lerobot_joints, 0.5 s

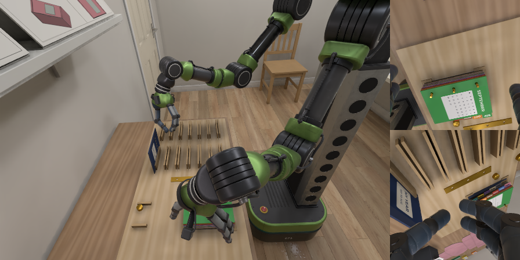R joints -29 42 74 1 -83 -125, 642 173 978, -17 53 -83, -93 20 31, 11, tips 0 -14 145, 12 13 146, -12 13 146. L joints 44 31 95 37 -103 132, 527 558 963, 0 -2 -100, 94 -35 0, 126, tips 0 75 145, 12 -74 147, -12 -74 147. Torso joints 583. Base. Camera 505 800 1452, 4 -79 -62, -100 0 -7
{"right_j1.pos": -28.5, "right_j2.pos": 42.1, "right_j3.pos": 73.8, "right_j4.pos": 1.2, "right_j5.pos": -82.9, "right_j6.pos": -124.8, "right_grip.pos": 8, "right_thumb_x.pos": 0.0, "right_thumb_y.pos": -14.3, "right_thumb_z.pos": 145.3, "right_index_x.pos": 11.5, "right_index_y.pos": 13.5, "right_index_z.pos": 146.3, "right_middle_x.pos": -11.5, "right_middle_y.pos": 13.4, "right_middle_z.pos": 146.5, "left_j1.pos": 44.0, "left_j2.pos": 30.6, "left_j3.pos": 94.8, "left_j4.pos": 37.2, "left_j5.pos": -102.8, "left_j6.pos": 131.9, "left_grip.pos": 100, "left_thumb_x.pos": 0.0, "left_thumb_y.pos": 75.2, "left_thumb_z.pos": 145.4, "left_index_x.pos": 11.5, "left_index_y.pos": -74.1, "left_index_z.pos": 146.5, "left_middle_x.pos": -11.5, "left_middle_y.pos": -74.1, "left_middle_z.pos": 146.5, "t1.pos": 582.8, "forward.pos": 0.0, "left.pos": 0.0, "turn_left.pos": 0.0}

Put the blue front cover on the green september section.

{"right_j1.pos": -24.5, "right_j2.pos": 49.5, "right_j3.pos": 58.9, "right_j4.pos": 0.5, "right_j5.pos": -70.6, "right_j6.pos": -148.1, "right_grip.pos": 8, "right_thumb_x.pos": 0.0, "right_thumb_y.pos": -14.5, "right_thumb_z.pos": 145.3, "right_index_x.pos": 11.5, "right_index_y.pos": 12.9, "right_index_z.pos": 146.6, "right_middle_x.pos": -11.5, "right_middle_y.pos": 12.9, "right_middle_z.pos": 146.4, "left_j1.pos": 44.0, "left_j2.pos": 30.6, "left_j3.pos": 94.9, "left_j4.pos": 37.2, "left_j5.pos": -102.8, "left_j6.pos": 131.9, "left_grip.pos": 100, "left_thumb_x.pos": 0.0, "left_thumb_y.pos": 75.2, "left_thumb_z.pos": 145.4, "left_index_x.pos": 11.5, "left_index_y.pos": -74.1, "left_index_z.pos": 146.5, "left_middle_x.pos": -11.5, "left_middle_y.pos": -74.1, "left_middle_z.pos": 146.5, "t1.pos": 582.8, "forward.pos": 0.0, "left.pos": -0.1, "turn_left.pos": 0.0}
